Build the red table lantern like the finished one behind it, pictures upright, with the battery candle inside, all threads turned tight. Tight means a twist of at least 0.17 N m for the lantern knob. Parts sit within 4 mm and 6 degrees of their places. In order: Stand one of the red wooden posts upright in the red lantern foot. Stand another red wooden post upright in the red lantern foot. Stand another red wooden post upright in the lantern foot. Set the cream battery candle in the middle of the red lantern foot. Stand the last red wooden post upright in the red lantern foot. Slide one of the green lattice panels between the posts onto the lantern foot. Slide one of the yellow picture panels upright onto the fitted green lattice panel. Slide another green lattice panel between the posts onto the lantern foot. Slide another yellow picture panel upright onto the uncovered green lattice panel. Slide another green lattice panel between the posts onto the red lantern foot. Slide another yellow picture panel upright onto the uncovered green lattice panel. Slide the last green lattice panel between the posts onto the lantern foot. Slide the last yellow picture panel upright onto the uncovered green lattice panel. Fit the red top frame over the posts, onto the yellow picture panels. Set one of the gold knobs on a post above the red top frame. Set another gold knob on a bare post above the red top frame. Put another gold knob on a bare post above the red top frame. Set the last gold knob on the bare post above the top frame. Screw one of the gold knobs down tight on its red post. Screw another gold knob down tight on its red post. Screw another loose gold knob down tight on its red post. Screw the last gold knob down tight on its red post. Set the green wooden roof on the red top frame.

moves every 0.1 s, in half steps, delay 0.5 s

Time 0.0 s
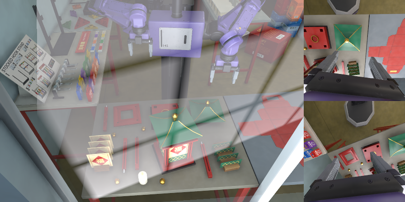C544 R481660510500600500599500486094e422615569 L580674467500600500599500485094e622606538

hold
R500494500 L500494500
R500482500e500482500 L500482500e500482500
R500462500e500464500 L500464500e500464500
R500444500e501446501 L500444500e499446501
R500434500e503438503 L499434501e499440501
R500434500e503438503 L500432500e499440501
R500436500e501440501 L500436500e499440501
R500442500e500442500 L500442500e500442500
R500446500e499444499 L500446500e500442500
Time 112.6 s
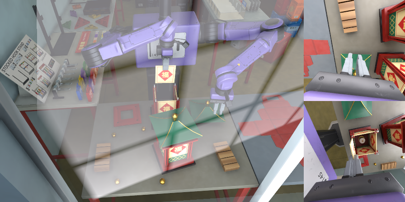C544 R512665483496600500505500400002e436626457 L572697437500600500401500515016e633622491

R499504499
R499510499
R499518499
R500524500
R500526500
R500526500
R501518501
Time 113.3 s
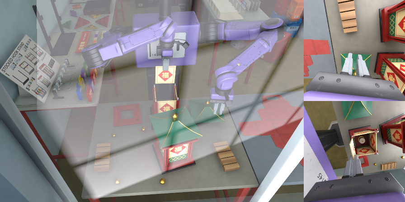C544 R512665483496600499505500400002e436626457 L572697437500600500401500515016e633622491

R503512500
R500510500500500497500
R497510500
R497508500501500496500
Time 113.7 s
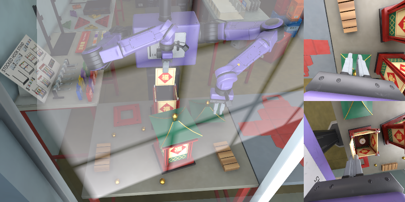C544 R512669483496600500505500400002e436628457 L572697437500600500401500515016e633622491

R497504500
hold
hold
hold
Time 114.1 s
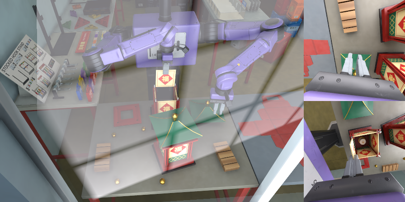C544 R512671483496600500505500400002e436630456 L572697437500600500401500515016e633622491

L500500500
hold
hold
R499510501499500499500
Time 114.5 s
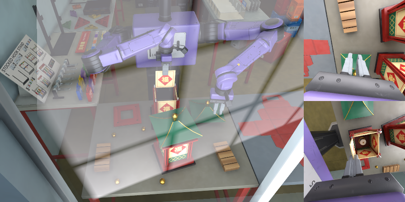C544 R512672483498600500505500400002e435632456 L572697437500600500401500515016e633622491

R496524502500500497500
R496546502498500496500
R494566500e489566497
R496582499500500497500
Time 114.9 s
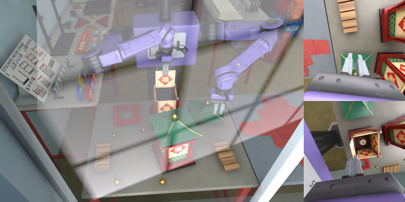C544 R512672483498600500505500400002e435632456 L572697437500600500401500515016e633622491

R497592500
R499594501
R500588503
R500570503
